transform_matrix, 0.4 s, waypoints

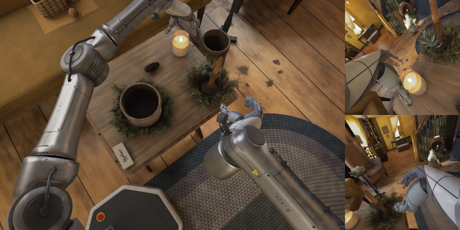R 648 190 920, 36 68 -64, 88 -47 0, 62, tips 12 12 134, 25 89 135, 7 90 135, -11 44 71. L 739 586 805, 0 0 -100, -84 54 0, 104, tips 9 9 133, 26 -111 135, 7 -111 136, -11 -43 71. Camera 348 134 1498, 19 24 -95, 81 -59 2
right matrix: 0.303 0.883 0.359 0.648 0.569 -0.470 0.675 0.190 0.765 -0.001 -0.644 0.920; gripper: 0.062; thumb: 0.012 0.012 0.134; index: 0.025 0.089 0.135; middle: 0.007 0.090 0.135; ring: -0.011 0.044 0.071
left matrix: -0.538 -0.843 0.001 0.739 -0.843 0.538 0.001 0.586 -0.001 0.000 -1.000 0.805; gripper: 0.104; thumb: 0.009 0.009 0.133; index: 0.026 -0.111 0.135; middle: 0.007 -0.111 0.136; ring: -0.011 -0.043 0.071

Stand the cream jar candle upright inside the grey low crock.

right matrix: 0.303 0.883 0.359 0.648 0.569 -0.470 0.675 0.189 0.765 0.000 -0.644 0.920; gripper: 0.061; index: 0.025 0.089 0.136; ring: -0.011 0.044 0.070
left matrix: -0.538 -0.843 0.001 0.738 -0.843 0.538 0.001 0.584 -0.001 -0.001 -1.000 0.773; thumb: 0.009 0.009 0.134; middle: 0.007 -0.111 0.135
